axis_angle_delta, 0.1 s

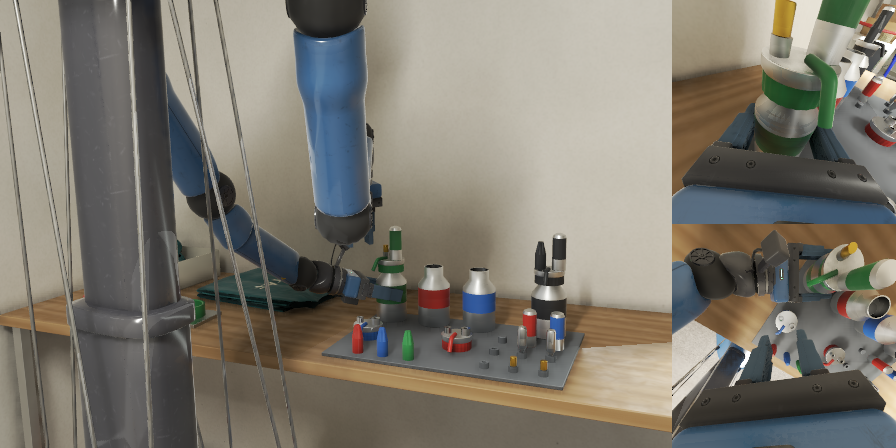R 513 -19 1063, 11 5 -99, 77 -63 5, 36. L 649 -29 916, 65 -71 -26, -74 -68 1, 71. Base. Camera -774 -730 1338, 85 51 -16, 51 -86 -3

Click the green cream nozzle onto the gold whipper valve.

right position: -1.4 -5.3 -3.0; rotation: -0.66 0.75 -0.03 3.0
left position: 0.0 0.0 0.0; rotation: -0.83 -0.52 0.18 0.1; gripper: 6.0
base: 0.0 0.0 0.0
